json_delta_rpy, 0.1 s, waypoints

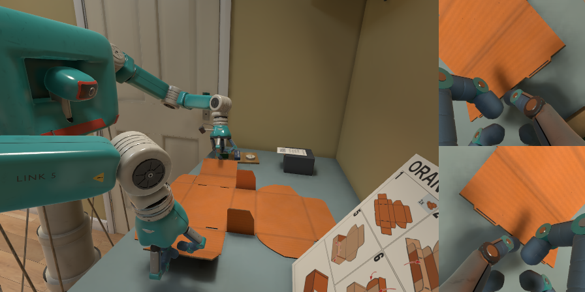R 470 -214 56, 8 29 -95, 100 0 8, 4, tips 0 2 122, 20 0 91, 0 20 91, -20 0 91. L 466 303 56, 7 -30 -95, -100 -1 -7, 4, tips 0 -2 122, 19 0 91, 0 -19 91, -19 0 91. Base. Camera 605 -529 373, -16 94 -30, 98 18 2

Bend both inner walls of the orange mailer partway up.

{"right": {"position": {"x": 0.3, "y": 24.5, "z": 13.5}, "rotation": {"roll": 5.0, "pitch": 0.3, "yaw": 0.9}, "grip": 0.08, "thumb": {"thumb_x": 0.0, "thumb_y": -6.0, "thumb_z": 3.0}, "index": {"index_x": -0.4, "index_y": 0.0, "index_z": 0.4}, "middle": {"middle_x": 0.0, "middle_y": 0.3, "middle_z": -0.5}, "ring": {"ring_x": 0.4, "ring_y": 0.0, "ring_z": 0.4}}, "left": {"position": {"x": 1.6, "y": -24.7, "z": 12.7}, "rotation": {"roll": -5.0, "pitch": 0.1, "yaw": -0.6}, "grip": 0.07, "thumb": {"thumb_x": 0.0, "thumb_y": 5.8, "thumb_z": 2.6}, "index": {"index_x": -0.1, "index_y": 0.0, "index_z": 0.9}, "middle": {"middle_x": 0.0, "middle_y": -0.2, "middle_z": 0.5}, "ring": {"ring_x": -0.1, "ring_y": 0.0, "ring_z": -0.1}}}
